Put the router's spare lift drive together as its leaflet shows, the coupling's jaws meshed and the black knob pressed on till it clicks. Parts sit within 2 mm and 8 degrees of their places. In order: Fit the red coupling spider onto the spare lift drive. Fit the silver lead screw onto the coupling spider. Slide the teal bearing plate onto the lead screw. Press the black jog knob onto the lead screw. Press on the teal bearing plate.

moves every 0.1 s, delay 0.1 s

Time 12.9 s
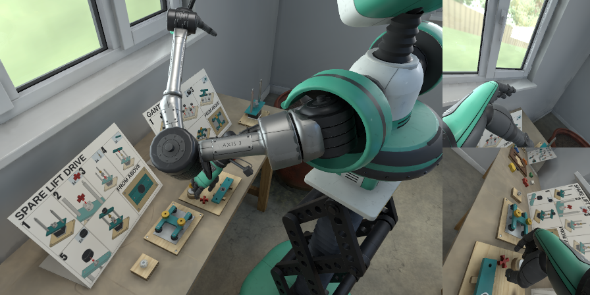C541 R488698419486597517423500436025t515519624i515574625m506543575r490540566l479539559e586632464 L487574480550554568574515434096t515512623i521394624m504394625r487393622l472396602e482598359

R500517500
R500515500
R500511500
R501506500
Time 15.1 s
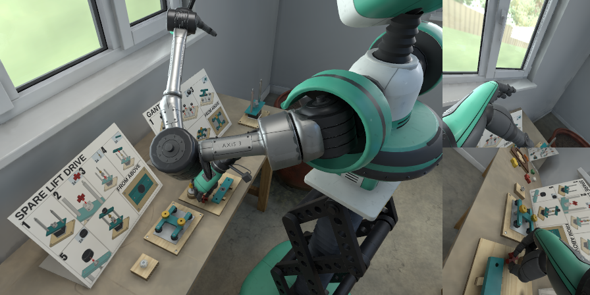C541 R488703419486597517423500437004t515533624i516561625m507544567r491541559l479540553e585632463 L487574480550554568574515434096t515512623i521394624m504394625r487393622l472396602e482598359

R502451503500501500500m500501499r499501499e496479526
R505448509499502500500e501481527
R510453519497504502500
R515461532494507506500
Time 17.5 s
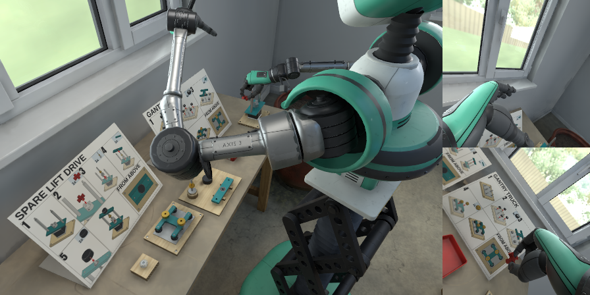C541 R532655519469592526407465512005t515533624i516561625m507545565r490542558l479541552e653613499 L487574481550554568574515434096t515512623i521394624m504394625r487393622l472396602e482598359

R515493542497512486500
R513496539496511485500
R513499537496511485500
R515502538496511486500
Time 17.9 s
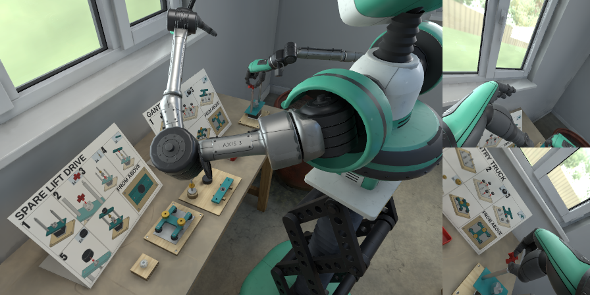C541 R540653539494597525406486532005t515533624i516561625m507545565r490542558l479541552e647608503 L487574481550554568574515434096t515512623i521394624m504394625r487393622l472396602e482598359

R513507536497510489500
R511515529498508493500
R507520518500505497500
R503519508501502499500
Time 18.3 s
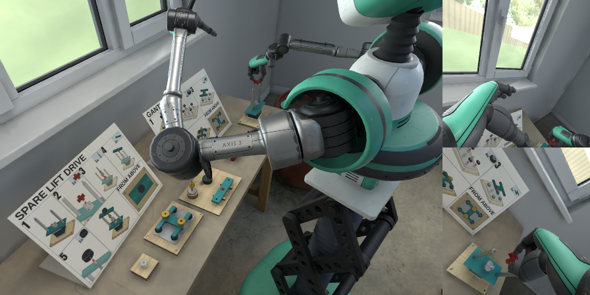C541 R545656551509598520410500543005t515533624i516561625m507545565r490542558l479541552e642608504 L487574481550554568574515434096t515512623i521394624m504394625r487393622l472396602e482598359

R501514502
hold
R500501500500500500500
hold
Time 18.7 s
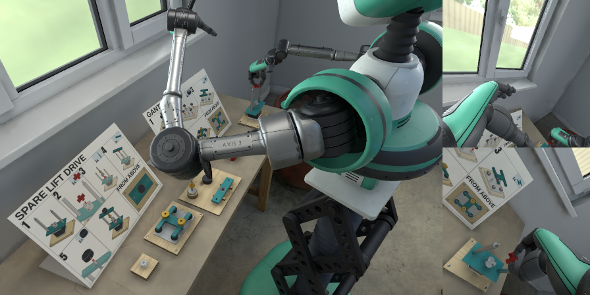C541 R546662553511597521411500545005t515533624i516561625m507545565r490542558l479541552e641610503 L487574481550554568574515434096t515512623i521394624m504394625r487393622l472396602e482598359

hold
R500508499
R499517498500500499500
R500526498
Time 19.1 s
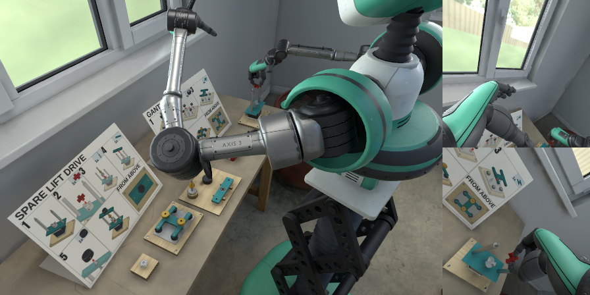C541 R546663553511597521411500545005t515533624i516561625m507545565r490542558l479541552e641610503 L487574481550554568574515434096t515512623i521394624m504394625r487393622l472396602e482598359

R499528500
R500527500
R500523500
R500518500500500500500
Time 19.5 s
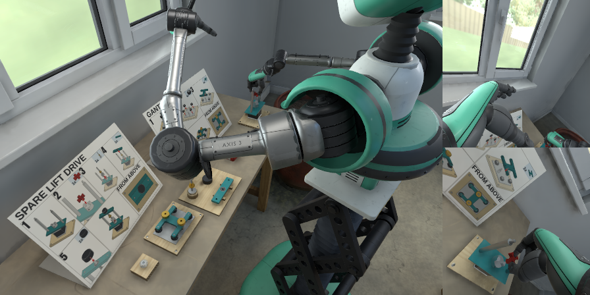C541 R546676553512597520411502545005t515533624i516561625m507545565r490542558l479541552e639615501 L487574481550554568574514434096t515512623i521394624m504394625r487393622l472396602e482598359

R500513499
R500506499
hold
hold
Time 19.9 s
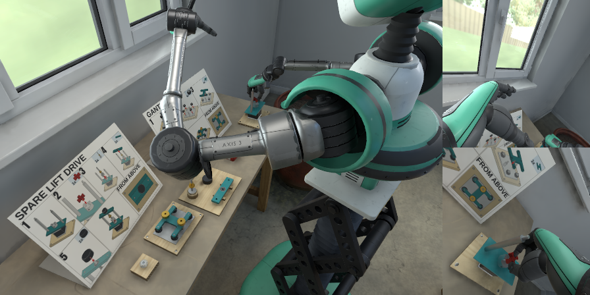C541 R546680553512597520411502545005t515533624i516561625m507545565r490542558l479541552e638616501 L487574481550554568574515434096t515512623i521394624m504394625r487393622l472396602e482598359

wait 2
R501501501499500500500
R501502501499501500500
R501503501499502499500
R500503501
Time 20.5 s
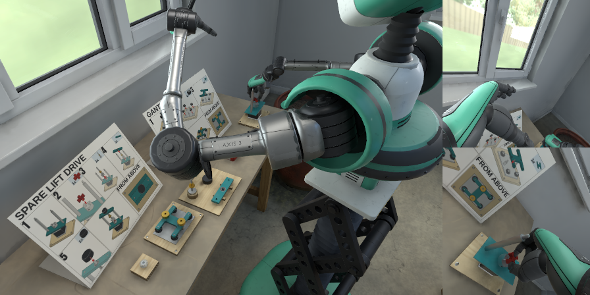C541 R546681553512597519411502545005t515533624i516561625m507545565r490542558l479541552e638617501 L487574481550554568574515434096t515512623i521394624m504394625r487393622l472396602e482598359

R500502501
R500502500
R500504499
R500505499
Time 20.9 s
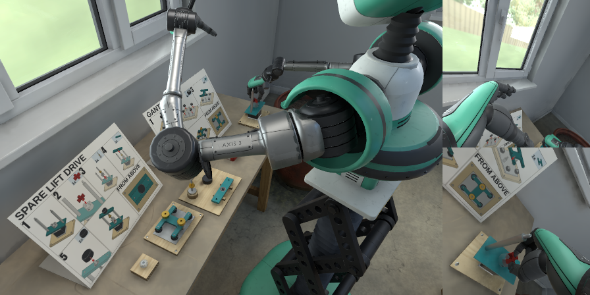C541 R547682553513597519411503546005t515533624i516561625m507545565r490542558l479541552e637617501 L487574481550554568574514434096t515512623i521394624m504394625r487393622l472396602e482598359

R500506500
R500499500
hold
hold
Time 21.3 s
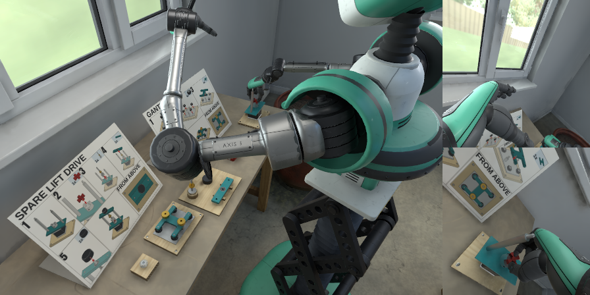C541 R546682553513597519411503546004t515533624i516560625m507545565r490542558l479541552e637617500 L487574480550554568574515434096t515512623i521394624m504394625r487393622l472396602e482598359

hold
hold
hold
hold
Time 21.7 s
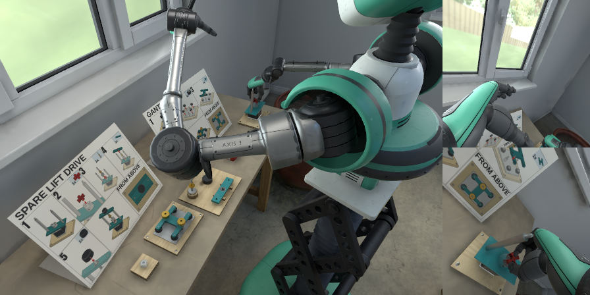C541 R546682553513597519411503546004t515533624i516560625m507545565r490542558l479541552e637617501 L487574481550554568574515434096t515512623i521394624m504394625r487393622l472396602e482598359

R500499501498502500500
R500499501497503500500
hold
R501500500
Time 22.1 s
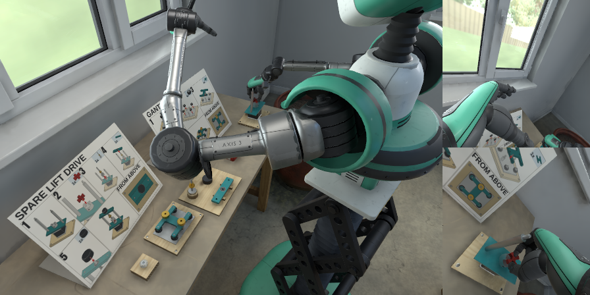C541 R546682553514598516413504548004t515533624i516560625m507545565r490542558l479541552e636617501 L487574481550554568574515434096t515512623i521394624m504394625r487393622l472396602e482598359

R501501500
R501503500
R500504500
R500505500
R500500500
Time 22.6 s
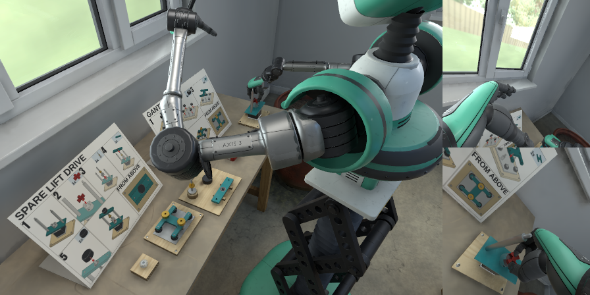C541 R546683553513598516413504548004t515533624i516560625m507545565r490542558l479541552e636617500 L487574480550554568574515434096t515512623i521394624m504394625r487393622l472396602e482598359

hold
hold
hold
hold
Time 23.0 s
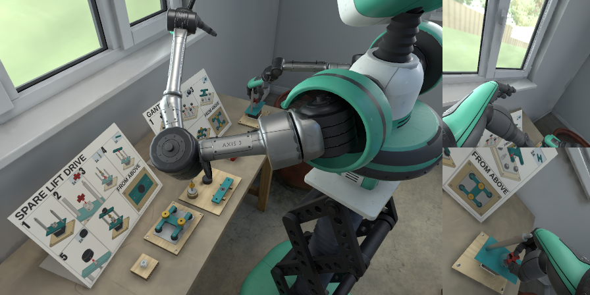C541 R546683553514598516413504548004t515533624i516560625m507545565r490542558l479541552e636617500 L487574481550554568574514434096t515512623i521394624m504394625r487393622l472396602e482598359

hold
hold
R500499500501500502500
R501499500502499504500
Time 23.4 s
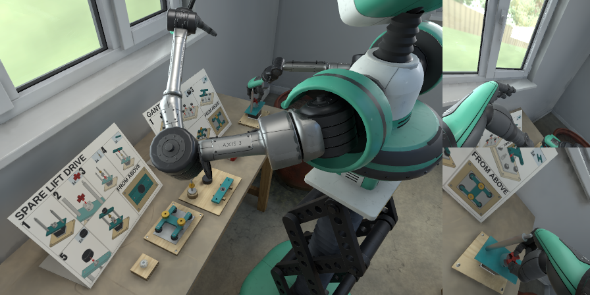C541 R546683553513598516413504548004t515533624i516560625m507545565r490542558l479541552e636617500 L487574481550554568574515434096t515512623i521394624m504394625r487393622l472396602e482598359

hold
hold
R500501500
R500502500
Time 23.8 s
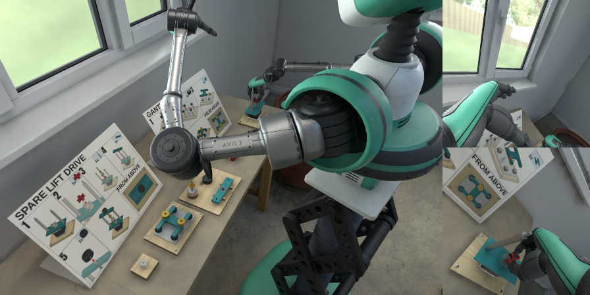C541 R547682553510598518412500548004t515533624i516560625m507545565r490542558l479541552e638617500 L487574480550554568574515434096t515512623i521394624m504394625r487393622l472396602e482598359

R500504500
R500505500
R500499500
hold
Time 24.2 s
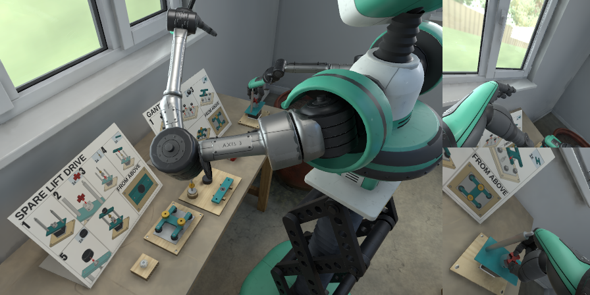C541 R546683553510598518412500548004t515533624i516560625m507545565r490542558l479541552e638618500 L487574480550554568574515434096t515512623i521394624m504394625r487393622l472396602e482598359

R500499501
hold
hold
hold
R501500500
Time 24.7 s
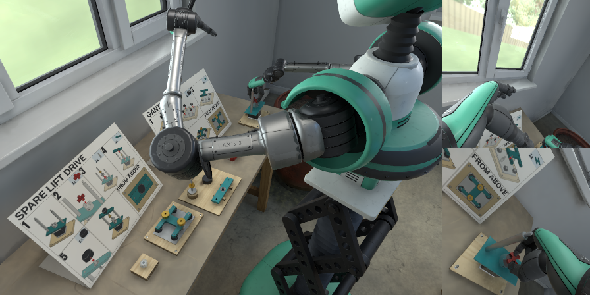C541 R546683553510598518412500548004t515533624i516560625m507545565r490542558l479541552e638618500 L487574481550554568574515434096t515512623i521394624m504394625r487393622l472396602e482598359

hold
R501500501m500500501
Rl500500501
hold
R500500501
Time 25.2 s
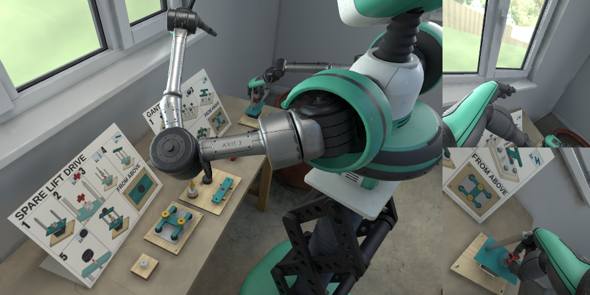C541 R547683554510598518412500548004t515533624i516560625m507545565r490542558l478541553e638618500 L487574480550554568574515434096t515512623i521394624m504394625r487393622l472396602e482598359

R499500501
R499501500
R499501499
R500501498
hold
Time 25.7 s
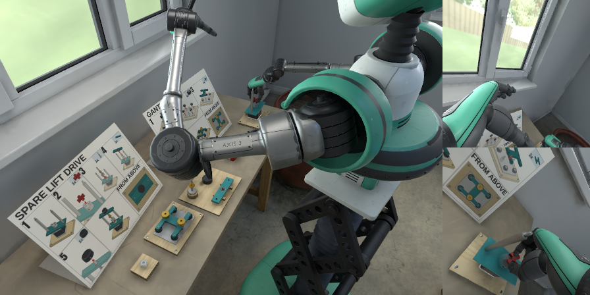C541 R546683554510598518412500548004t515533624i516560625m507545565r490542558l478541553e638618500 L487574480550554568574515434096t515512623i521394624m504394625r487393622l472396602e482598359

Rt500503499i500497499r500500501
Rm500500501l501500501
R501500500t501503499m500499502r500500502
hold
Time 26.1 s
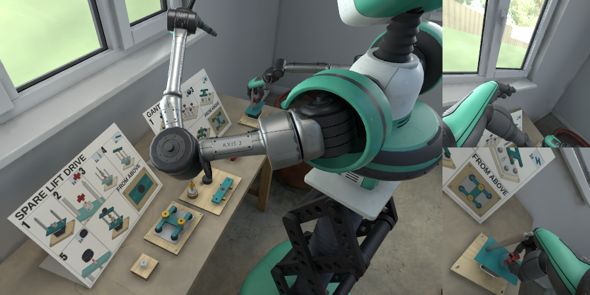C541 R546683553510598518412500548004t515533624i516560625m507544566r490542559l479541554e638618500 L487574480550554568574515434096t515512623i521394624m504394625r487393622l472396602e482598359

R501500500
R501501501
hold
hold
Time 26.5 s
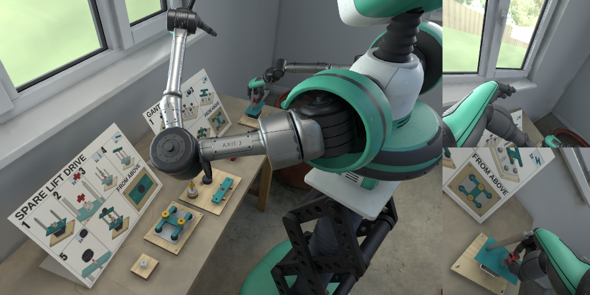C541 R547683553510598518412500548003t515534624i516560625m507543567r490542560l479541554e638618500 L487574480550554568574515434096t515512623i521394624m504394625r487393622l472396602e482598359

R500502501
R500503501t500504499l500499501
R500504500t500505499i501496499
R500500500i501495499m500501499r500500499l500500499
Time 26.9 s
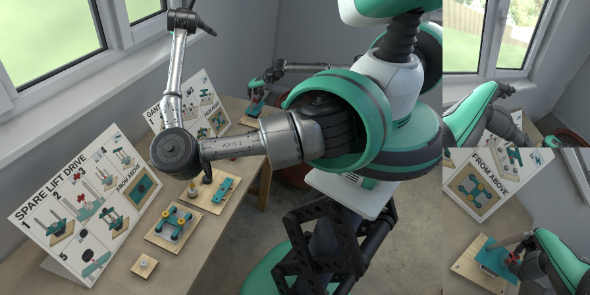C541 R546683553510598518412500548003t515533624i516560625m507543567r490542560l478540555e638618500 L487574480550554568574515434096t515512623i521394624m504394625r487393622l472396602e482598359

Rr500500498
R500500501t501506499m500501498
Rl501501499
hold
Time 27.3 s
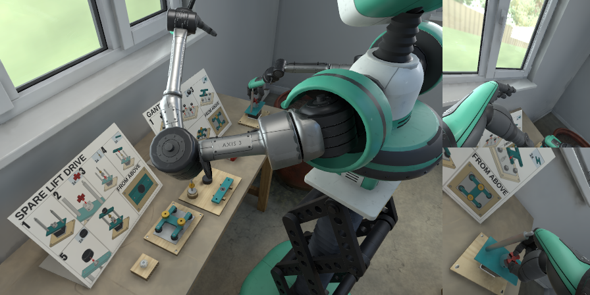C541 R546683553510598518412500548004t515533624i516560625m507545565r490542559l478540553e638618500 L487574481550554568574514434096t515512623i521394624m504394625r487393622l472396602e482598359

hold
R500500501500500501500i501494498r500501499
R500500501499499502500
R501500501499498503500
R501500501499498503500t500507498
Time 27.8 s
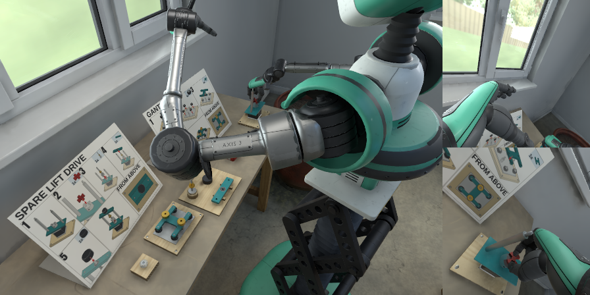C541 R546683553509598517412500547004t516534624i516559625m507545565r490543558l479541553e638618500 L487574480550554568574515434096t515512623i521394624m504394625r487393622l472396602e482598359

R500500501
R500502501
R500503501
R500505501
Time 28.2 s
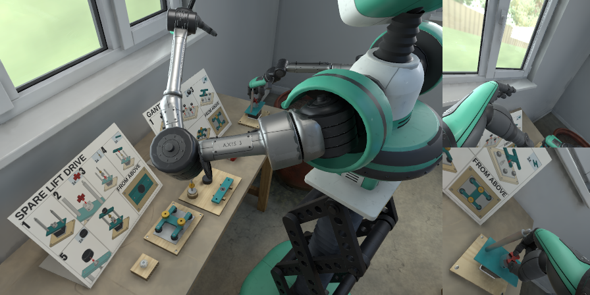C541 R546683554506598517411498546003t516534624i516559625m507545565r490543558l479541553e639618500 L487574480550554568574515434096t515512623i521394624m504394625r487393622l472396602e482598359

R500500500
hold
R500500501
hold
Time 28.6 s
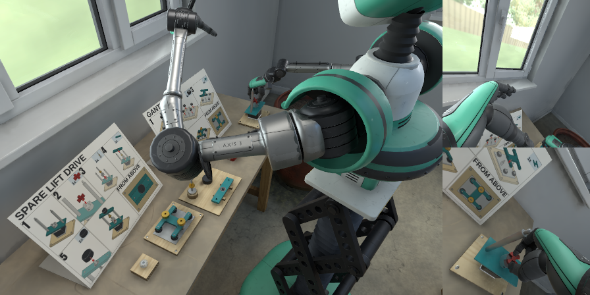C541 R546683554506598517411498546003t515534624i516559625m507545565r490543558l479541553e639618500 L487574480550554568574515434096t515512623i521394624m504394625r487393622l472396602e482598359

hold
hold
hold
R500500501
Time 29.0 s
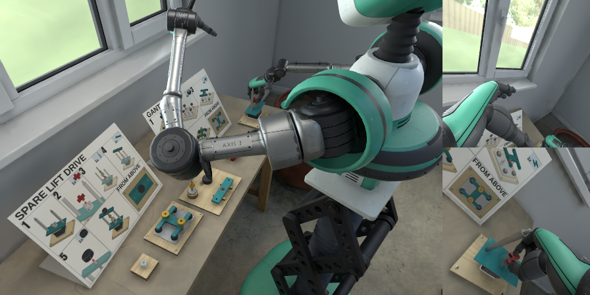C541 R546683554506598517411498546003t515534624i516559625m507545565r490543558l479541553e639618500 L487574480550554568574515434096t515512623i521394624m504394625r487393622l472396602e482598359

R501500502
hold
R500501501
hold
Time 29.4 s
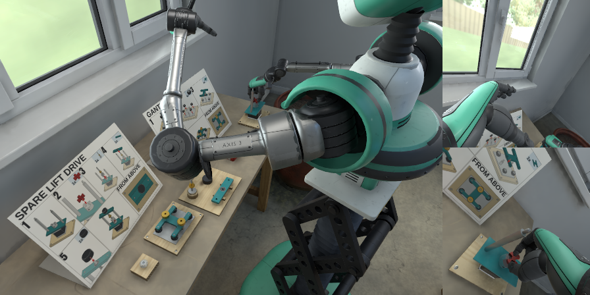C541 R547683554506598516411498546003t516534624i516559625m507545565r490543558l479541553e639618500 L487574480550554568574515434096t515512623i521394624m504394625r487393622l472396602e482598359

R499501500
R499501500
R499501499
hold
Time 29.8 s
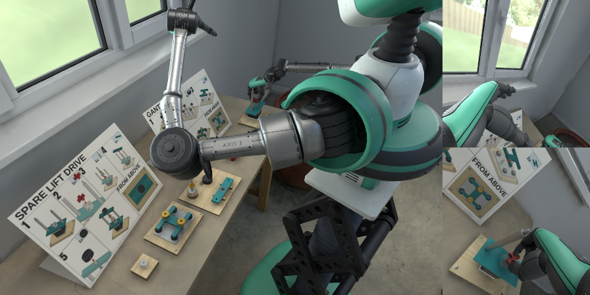C541 R546683554506598517411498546003t515534624i516559625m507545565r490543558l479541553e639618500 L487574480550554568574515434096t515512623i521394624m504394625r487393622l472396602e482598359

R500501498
R500501499
Rt501506499i500495499
R501501500t501505499i500496499
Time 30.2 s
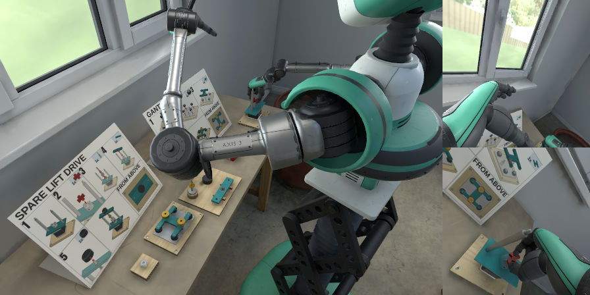C541 R546683553506598517411498546003t515534624i516559625m507545565r490543558l479541553e639618500 L487574480550554568574515434096t515512623i521394624m504394625r487393622l472396602e482598359

Rm500500501r500499501
R502501501t501506498i501494498
R501501502t501507498m499500500r499500500
Rr500501499
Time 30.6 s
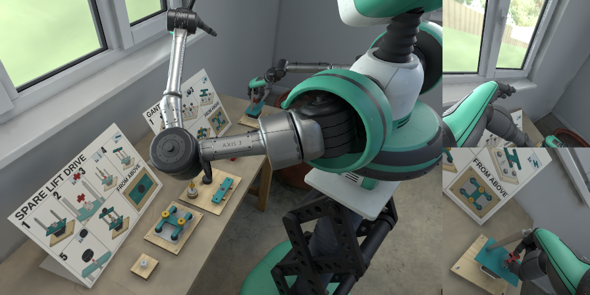C541 R546683553506598517411498546003t515534624i516560625m507545566r490542559l479541553e639618500 L487574480550554568574515434096t515512623i521394624m504394625r487393622l472396602e482598359

R500502501m500500499
R500503501
R500505501
R500500501
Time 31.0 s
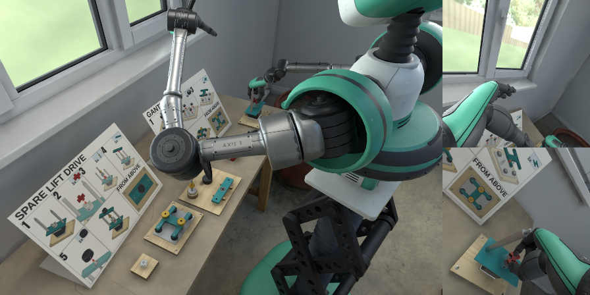C541 R546683554506598517411498546003t515534624i516559625m507545565r490543558l479541553e639618500 L487574480550554568574515434096t515512623i521394624m504394625r487393622l472396602e482598359

hold
hold
hold
hold
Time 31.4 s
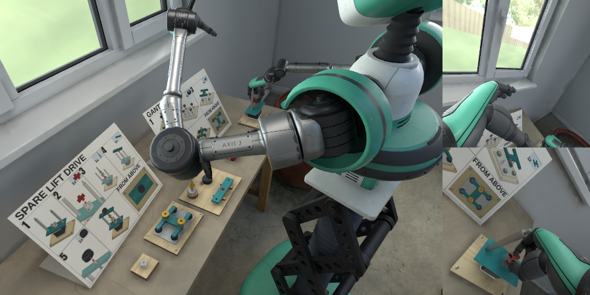C541 R546683554506598516411498546003t515534624i516559625m507545565r490543558l479541553e639618500 L487574481550554568574515434096t515512623i521394624m504394625r487393622l472396602e482598359

hold
hold
R500500500501499500500
R500500500501498501500
R500500500501498501500
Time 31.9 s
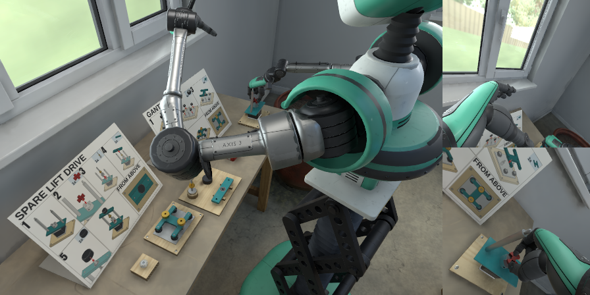C541 R546683554506598517411497545003t515534624i516559625m507545565r490543558l479541553e639618500 L487574480550554568574515434096t515512623i521394624m504394625r487393622l472396602e482598359

hold
R500501500
R500503500
R500504500
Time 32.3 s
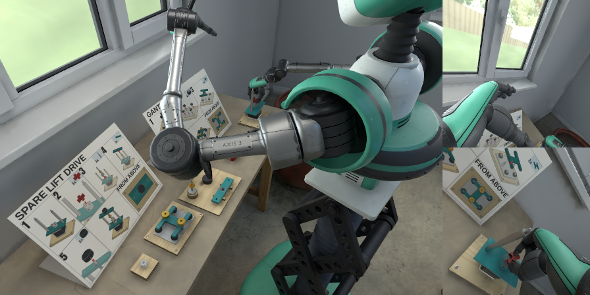C541 R546683554505598518410496544003t515534624i516559625m507545565r490543558l479541553e640618500 L487574480550554568574515434096t515512623i521394624m504394625r487393622l472396602e482598359

R500500500
hold
hold
hold
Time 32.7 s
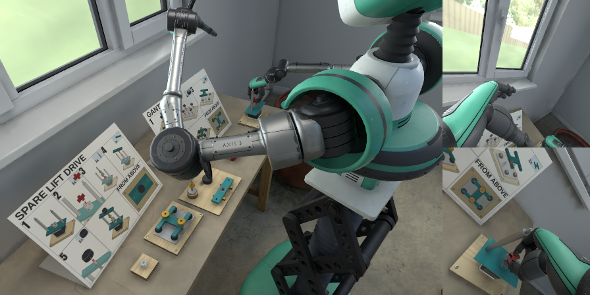C541 R546683554505598518410496544003t515534624i516559625m507545565r490543558l479541553e640618500 L487574480550554568574515434096t515512623i521394624m504394625r487393622l472396602e482598359

hold
hold
hold
R501500501
R501500502
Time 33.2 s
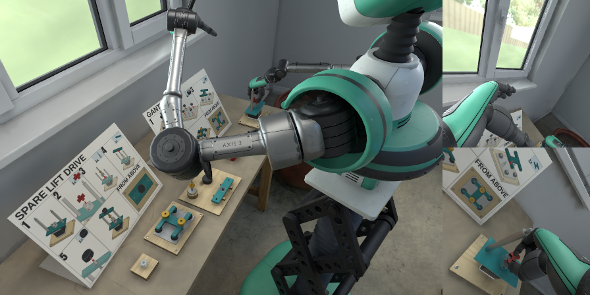C541 R546683554505598518410496544003t515534624i516559625m507545565r490543558l479541553e640618500 L487574480550554568574515434096t515512623i521394624m504394625r487393622l472396602e482598359

hold
hold
R500501501
R499501500
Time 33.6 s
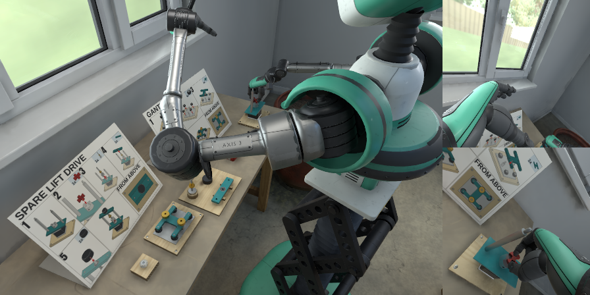C541 R546683554505598518410496544003t516534624i516559625m507545565r490543558l479541553e640618500 L487574480550554568574515434096t515512623i521394624m504394625r487393622l472396602e482598359

R498501500
R498501499
R499501498
R500501498
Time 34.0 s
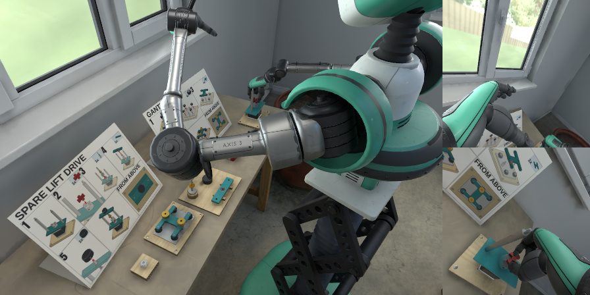C541 R546683554505598518410496544003t515534624i516559625m507545565r490543558l479541553e639618500 L487574480550554568574515434096t515512623i521394624m504394625r487393622l472396602e482598359

hold
R500501499
R501501499
R502501500
